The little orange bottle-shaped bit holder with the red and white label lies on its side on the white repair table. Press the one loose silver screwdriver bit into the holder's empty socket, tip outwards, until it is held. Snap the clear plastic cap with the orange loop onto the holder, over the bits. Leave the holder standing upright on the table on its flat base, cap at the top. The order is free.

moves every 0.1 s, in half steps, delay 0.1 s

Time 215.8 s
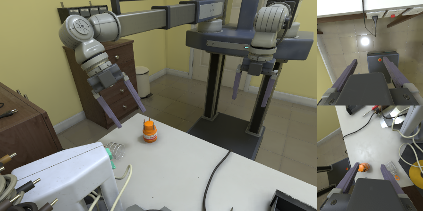C531 R479569350547587482421532447066e466515381 L574578380500600500420500560080e589515400

R452456474441444492500
R461462481452456495500
R474472486465470497500
R486482494480484499500
hold
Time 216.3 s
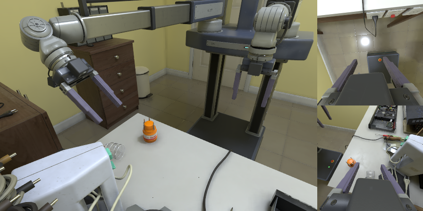C531 R469560343563572472456503410066e446515380 L574578380500600500420500560080e589515400

hold
hold
R501502499 L501502501
R501514499500500500500e501516499 L501514501e500516500
R501530501e500532500 L503530500e500532500
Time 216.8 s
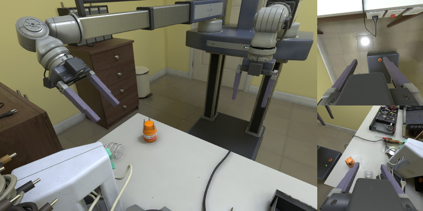C531 R468560343564571471459500409066e445515380 L574578380500600500420500560080e589515400

R501546501e503542500 L501546499e500542500
R501556501e504548499 L500556500e500548500
R500556500e506548497 L500558500e500548500
R500554500e503546500 L501558501e500546500
R500552500e501546499 L501558501e500546500
